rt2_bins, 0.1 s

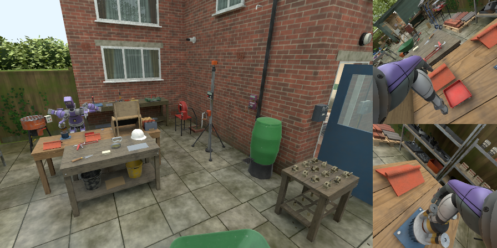R 562 -115 975, 0 0 -100, 33 -94 0, 29, tips 15 25 124, 23 69 125, 7 68 125, -10 40 65. L 498 253 1098, 0 0 -100, -100 0 0, 72, tips 15 12 123, 15 -106 124, 6 -44 74, -10 -40 66. Base. Camera 4046 599 2097, -86 39 -34, 41 91 1

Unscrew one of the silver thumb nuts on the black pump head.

0 128 128 128 127 128 84 186 128 131 128 128 126 128 128 126 128 128 128 128 128 128 128 128 128 128 64 128 128 128 128 128 128 128 128 128 128 128 128 128 128 128
